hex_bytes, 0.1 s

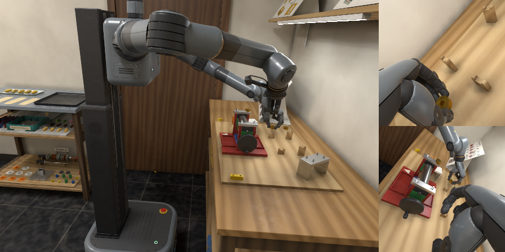R 288 296 840, 1 100 1, 32 -1 95, 28, tips 18 16 108, 27 77 109, 6 44 75, -13 40 66. L 474 478 1249, 0 100 -2, -92 1 39, 18, tips 17 -27 123, 25 -62 124, 6 -61 124, -13 -40 60. Base. Camera 1283, 2 37 93, 100 -4 0

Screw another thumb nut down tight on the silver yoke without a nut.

800800800800800800B6780080080080080080080080080080080080091B82C7708017FE845F6A800800800800800800800800800800800800800800800
